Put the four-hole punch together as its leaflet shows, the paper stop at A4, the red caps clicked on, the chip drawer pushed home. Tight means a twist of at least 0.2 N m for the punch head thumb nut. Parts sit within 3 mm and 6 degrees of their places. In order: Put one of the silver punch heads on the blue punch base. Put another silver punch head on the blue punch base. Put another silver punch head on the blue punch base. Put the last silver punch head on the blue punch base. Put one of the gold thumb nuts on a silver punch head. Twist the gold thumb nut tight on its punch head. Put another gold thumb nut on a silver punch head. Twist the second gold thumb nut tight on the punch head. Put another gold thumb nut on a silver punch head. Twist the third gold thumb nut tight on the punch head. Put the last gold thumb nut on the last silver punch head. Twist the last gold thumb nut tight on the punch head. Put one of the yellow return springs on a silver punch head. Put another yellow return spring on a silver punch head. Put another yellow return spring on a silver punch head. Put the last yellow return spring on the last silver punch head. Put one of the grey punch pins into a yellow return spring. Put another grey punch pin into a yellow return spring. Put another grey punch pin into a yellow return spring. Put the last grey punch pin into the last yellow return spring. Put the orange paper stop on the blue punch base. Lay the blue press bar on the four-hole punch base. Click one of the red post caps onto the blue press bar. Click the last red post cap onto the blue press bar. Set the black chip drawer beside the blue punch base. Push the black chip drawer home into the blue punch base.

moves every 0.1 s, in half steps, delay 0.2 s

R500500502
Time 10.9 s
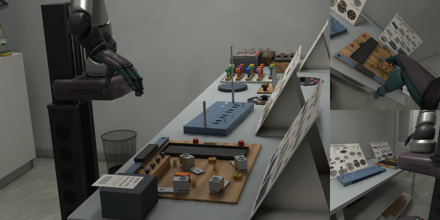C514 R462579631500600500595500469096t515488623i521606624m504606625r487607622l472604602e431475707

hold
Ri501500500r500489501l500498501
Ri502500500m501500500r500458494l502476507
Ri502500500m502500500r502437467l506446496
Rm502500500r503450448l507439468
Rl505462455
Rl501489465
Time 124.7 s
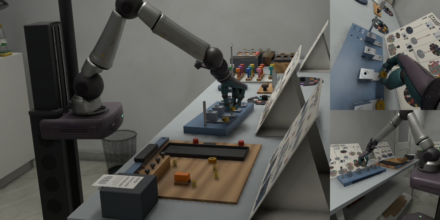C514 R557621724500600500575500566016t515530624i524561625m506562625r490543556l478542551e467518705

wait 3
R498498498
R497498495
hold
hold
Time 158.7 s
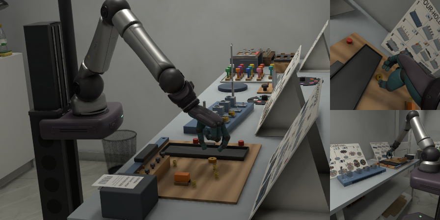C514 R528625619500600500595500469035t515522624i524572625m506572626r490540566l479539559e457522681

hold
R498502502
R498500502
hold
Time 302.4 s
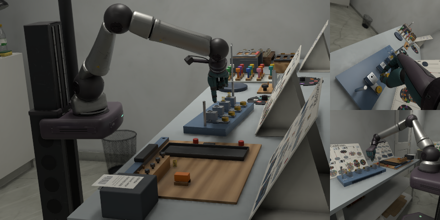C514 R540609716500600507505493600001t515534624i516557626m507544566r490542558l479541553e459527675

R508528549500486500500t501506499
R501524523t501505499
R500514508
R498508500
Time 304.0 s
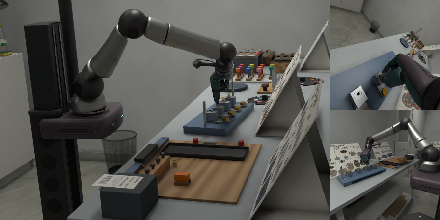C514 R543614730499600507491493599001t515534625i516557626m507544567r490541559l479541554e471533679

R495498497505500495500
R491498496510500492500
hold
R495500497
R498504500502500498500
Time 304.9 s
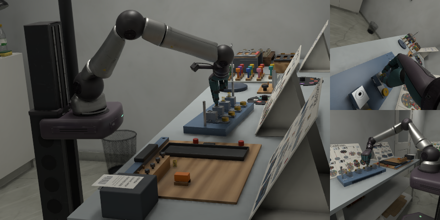C514 R542615729503599512491489599001t515534625i516557626m507544567r490541559l479541554e469533676

R498504500
hold
hold
hold
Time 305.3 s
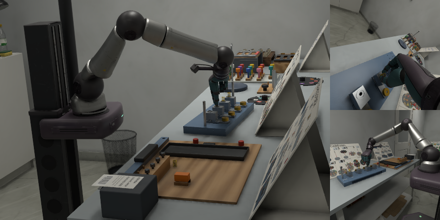C514 R542616729503599512491489599001t515534625i516557626m507544567r490541559l479541554e469534676

Rt501504499i500496499
Rt500501500i500499500
Rt500499500i500501500
Rt500497500i500503500
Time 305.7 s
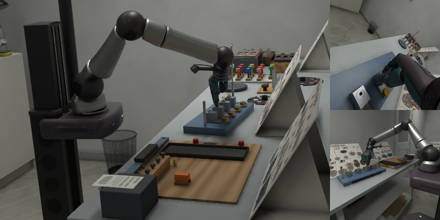C514 R542616729503599512491489599002t515534625i516557626m507544567r490541559l479541554e469534676

Rt500495500i500505500
Rt500492499i499509499m500500502r500500502l500499502
Rt500496500i499507499m500500505r500499505l500498503
Rm500500505
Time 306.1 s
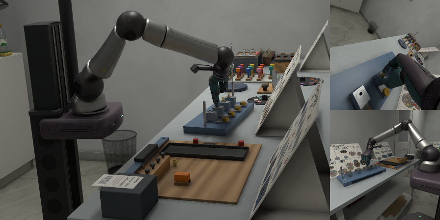C514 R542616729503599512491489599008t515530625i516561626m507544567r490541560l479541554e469534676

Rm500499504r500499503l501499503
Ri500499500m499500502r500500502
R498496500i500499500m499500502
R496482499500502500500l500500501
R495462493500504500500m500500501
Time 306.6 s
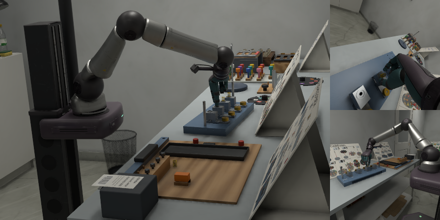C514 R542616729503599512491489599013t515527625i515567625m506543573r490540565l479538558e469534676

R487438473500514500500
R478422447500526500500
R463430411500544502500
R451448382500558502500
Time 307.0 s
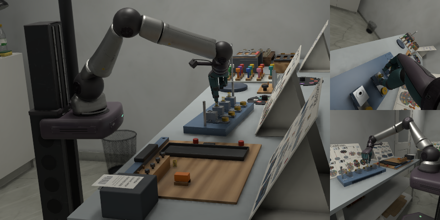C514 R542610727503599511495489599013t515527625i515567625m506543574r490540566l479538559e466531676

R443472360500568502500
R441486351500574502500
R439496349500574502500
R439500349499576504500
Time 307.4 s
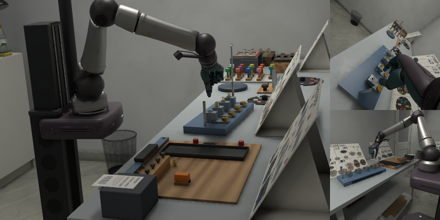C514 R534601708506599510527489596013t515527625i515567625m506543574r490540566l479538559e448521676

R439500349497576504500
R441500351497576504500
R441500351498574502500
R441500351500574502500
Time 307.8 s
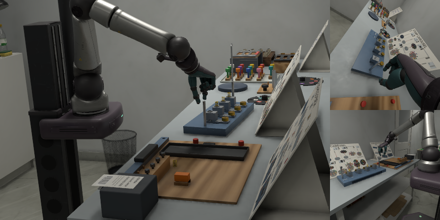C514 R525601682508599506566490575013t515527625i515567625m506543574r490540566l479538559e432515680

R439498349500574502500
R439498349502576502500
R439498349500576502500
R441500349500576502500
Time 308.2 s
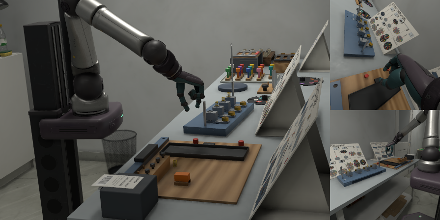C514 R515601657508600503591491540013t515527625i515567625m506543574r490540566l479538559e424511685

R441500349500574502500
R442506353500572502500
R449534371500564502500
R458568395500552502500
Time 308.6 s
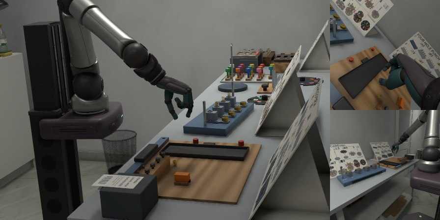C514 R505602632508600500600492498013t515527625i515567625m506543574r490540566l479538559e421511686

R474602436500534502500
R486618469
R497606493
R500582502
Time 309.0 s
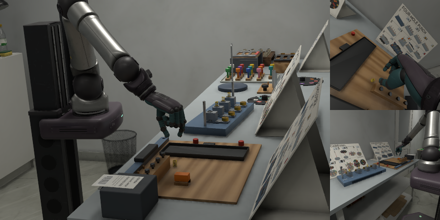C514 R499613615507600499595493470013t515527625i515567625m506543574r490540566l479538559e422514680

R501552504
R499528504
R500514502
hold
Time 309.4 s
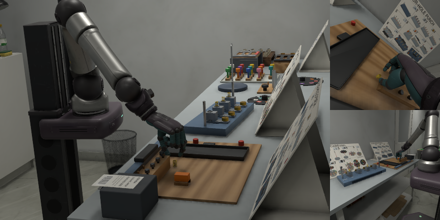C514 R499626614506600498595493469013t515527625i515567625m506543574r490540566l479538559e421520670

R500502502
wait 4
R499500504
hold
hold
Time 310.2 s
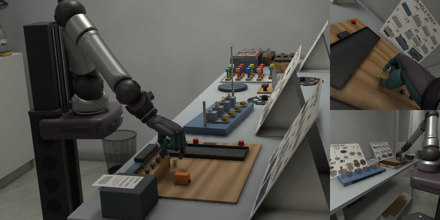C514 R499628614506600498595493469013t515527625i515567625m506543574r490540566l479538559e421521669

hold
R499506504
R501516504
R501522504
R499522504
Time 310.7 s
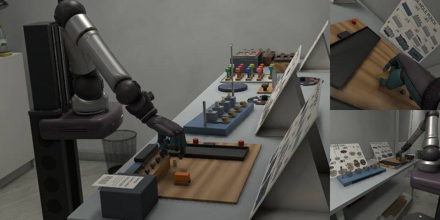C514 R499628615506600498595493469013t515527625i515567625m506543574r490540566l479538559e421521669

R500514502
hold
hold
hold
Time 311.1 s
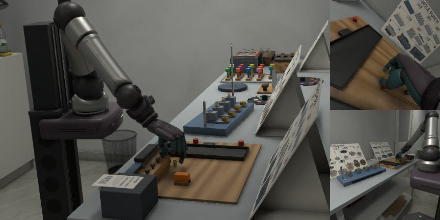C514 R499632615506600498595493469013t515527625i515567625m506543574r490540566l479538559e421523666

R498498502t500506500i500495500
hold
Rt500506500i500495500
Rt500506500i500495500
Rt500505500i500495500
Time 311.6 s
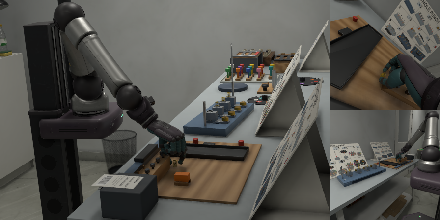C514 R499632615506600498595493469007t515531625i515563625m506543574r490540566l479538559e420523666

Rt500506500i501495500
Rt501504499i501496499l500501500
Rt501508497i501492497m500500498r500500498l500501499
Rt501512495i502488495m500500497r500500497l501500497
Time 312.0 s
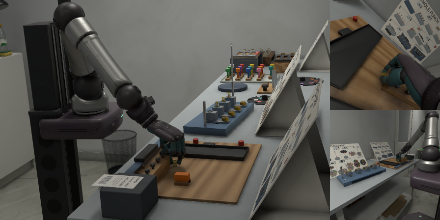C514 R499632615506600498595493469001t515535625i516560626m506543574r490540566l479538559e420523666

Rm500500497l501500497
R500496502t502513496m500500497r500500497
R500482502m500500497r500500497l500500498
R500460502m500500497l500500498
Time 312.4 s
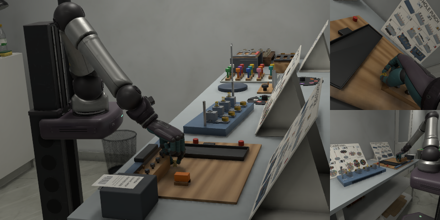C514 R499632615506600498595493469000t515536624i516558625m506544572r491540563l479539557e420523666

R500426502m500500497r499500497l500501498
R501396504
R507370518500492500500m500500497r500501497l500501498
R513360537500480500500
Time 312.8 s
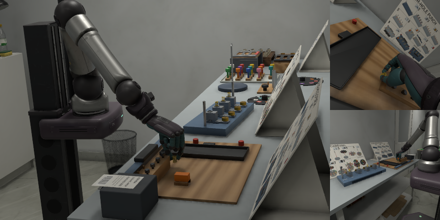C514 R499627615506600498595493469000t515537624i516558625m506544568r490540560l479539554e421520670

R524376572500458500500m500500497r500501498l500501498
R537406608500438500500
R546444632500422500500
R554472646502414500500m500501498r500502499l500501499
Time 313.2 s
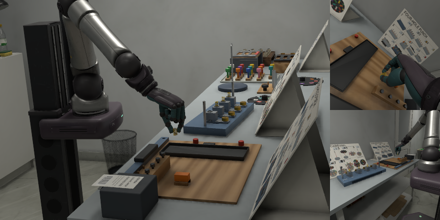C514 R501605620507600498597493478000t515537624i516558625m506544565r490541557l478541552e422512683

R556490653502410500500
R558498655502408498500
R558500657502408498500
R558502657502408498500
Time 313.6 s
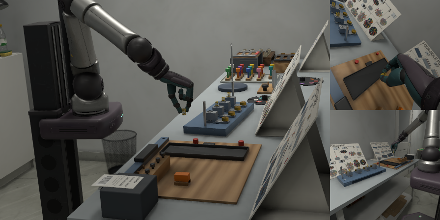C514 R509598643506600501597494524000t515537624i516558625m506545563r490543556l478542551e422511686

R556500656502408500500
R556500654500408500500
R556498654500408500500
R556498654500410500500
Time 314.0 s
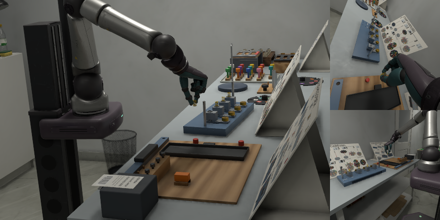C514 R519598669505600505572493570000t515537624i516558625m506545562r490543556l478542550e428513681

R556500654502410500500
R555510648502414500500
R544540621502430498500t503512496
R531570588500450498500
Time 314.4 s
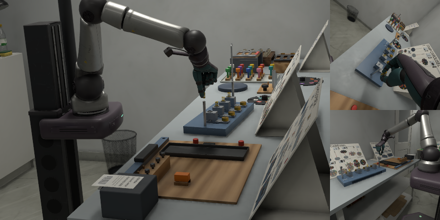C514 R528598694501600506527493596000t515537624i516558625m506545562r490543556l478542550e442519676

R515582548500472498500
R506572522
R499548506
R498528500
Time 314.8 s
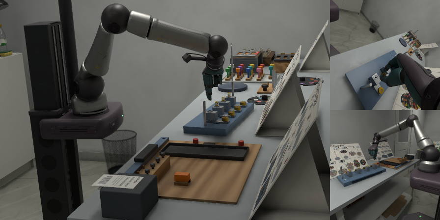C514 R535607711499600507493493599000t516537624i516558625m506545562r490543556l478542550e458528673

hold
R498506500
hold
hold
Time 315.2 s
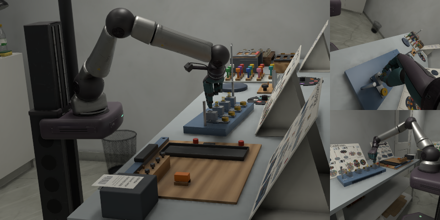C514 R535614712499600507491493599000t516537624i516558625m506545562r490543556l478542550e461531672

R498500500
Rt499505498i500495499
Rt499504499i500496499
Rt498499502i499501502m500499512r500497510l501497509
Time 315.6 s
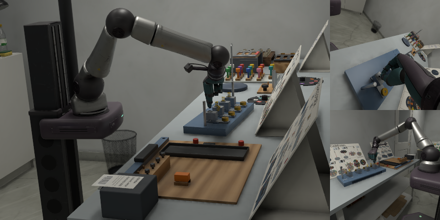C514 R535614712500600507491493599000t517542623i517553623m506545562r490543556l478542550e461531672

Rt499500502i500500502
Rt499502501i500498501
Rt500503499
Rt500508497i501492497m500500499r499500500l500500499
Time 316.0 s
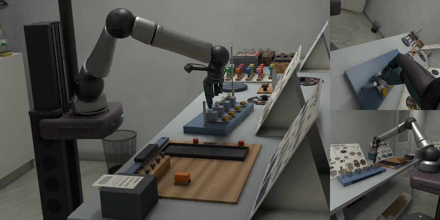C514 R535614712500600507491493599000t515541625i516555626m506543571r490540563l479539557e461531672

Rt501511496i502490496m500500497r500500497l500500497
Rt501506498i501495498l501500497
Rm500500497r500500497
Rm500500497r500501498l500501498
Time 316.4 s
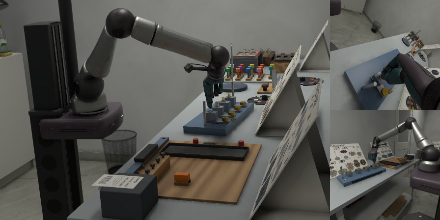C514 R535614712500600507491493599000t515542624i516553626m506544573r490540565l479539558e461531672

Rt501504499
Rt500504499r500501499
Ri501495499m500500499
Ri501496499
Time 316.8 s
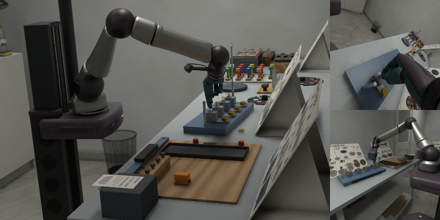C514 R535614712500600507491493599000t515543624i517554626m506544569r490541561l479540555e461531672

hold
hold
Rt500504498
hold
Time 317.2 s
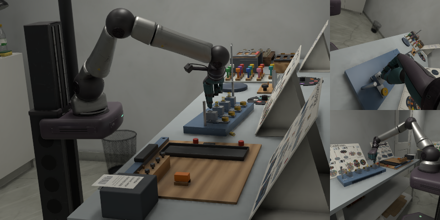C514 R535614712500600507491493599000t515542625i517553626m506544568r490541561l478540555e461531672

hold
Rt500503499i500498499
Rt500492502i499511503m500500501
Rt500475503i498526503m500500503r500500501l500500501
Rt501462502i499540500m500500505r500500502l500500502
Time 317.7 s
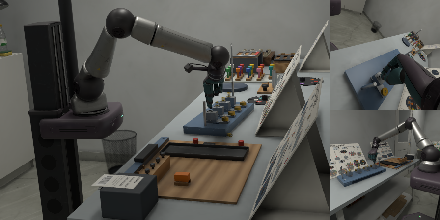C514 R535614712500600507491493599000t515542624i517554626m506544568r490541561l478540555e461531672

Rt501460499i500538496m500500505l501499503
Rt500470497m500500502r500500502l501499503
Rt500480496i500516496m500500502r500500502
Rm500500501r500500502l500500502
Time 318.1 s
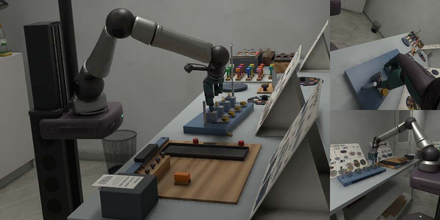C514 R535614712500600507491493599045t515507627i515590628m506544573r490541563l479540557e461531672

Rt500496499
Rr500499501
R501500496500504502500t500511501i500489501
R507502487501514504500t500512501
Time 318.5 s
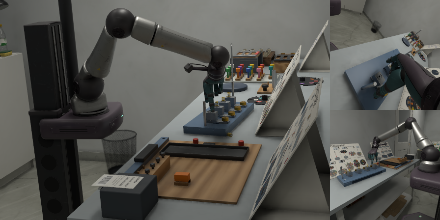C514 R535614712500600507491493599072t515488623i516605624m506544574r490541565l479539560e461531672

R516504473504530511500t500513500i500488500
R525506456507548518500t500510496i499487489
R535510440507564526500t500511490i500486484
R543514429508578530500t500512484i501489485
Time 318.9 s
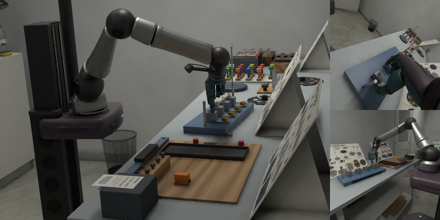C514 R537615709497600509501492600051t515502624i516591625m506544574r490540566l479539560e461531671

R549516420509588535500t501510486i502491492
R550516416511592535500t501512492i501490498
R545526419510588533500t501510497i501494499
R539548430508576528500t501508499i501495500
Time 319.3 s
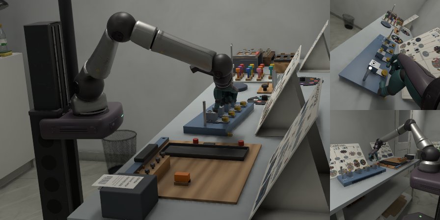C514 R544617698484597518546491588028t516516608i517574608m506544574r490540566l479539560e462534669

R529564451506556522500t499499499i500498499
R516570473t500501499i501494498m500500498r500500498l500500498
R506558489t500499500i500498500m499500500r500500501l501500500
R500538498t501503501r500500501l500500501
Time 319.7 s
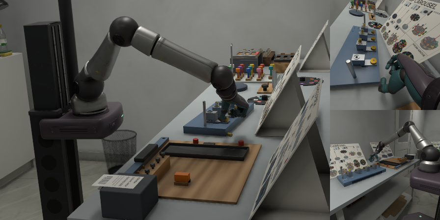C514 R550625687479593531579498562018t517523606i517568607m506544574r490540566l479539560e464537667

R498520500t501502500i500500501m500500501l500500501
R498510502t501506498i501494498m501500498r500501498l500500499
Rt500502500i499500500m501500500r499500500l500500499
R498502502i500501501m500500501
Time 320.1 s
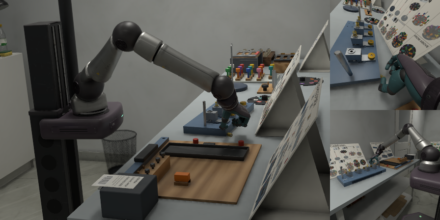C514 R550632687479593531580498560014t517526606i518566608m506544574r490540566l479539560e466541665

Ri499503501r500500501l500500501
Ri500501500
R498498500
hold
hold
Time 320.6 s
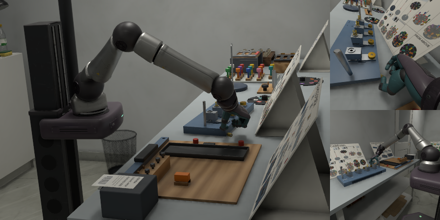C514 R550632687479593531580498560012t517528607i518566608m506543574r490540566l479539560e466541665

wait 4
R498498500
hold
hold
R496508499498502500500
R496518499
R496530501
R498534502
R498532502
